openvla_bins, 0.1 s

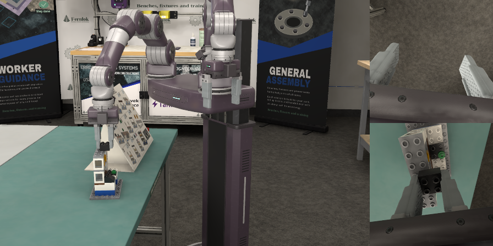R -262 69 1506, 0 97 25, 100 -2 6, 30. L 108 -63 1350, 0 97 24, 84 -13 53, 94. Base. Camera 1360, 0 -97 -25

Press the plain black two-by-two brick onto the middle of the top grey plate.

128 129 128 128 128 128 0 128 128 128 128 128 128 255 128 128 128
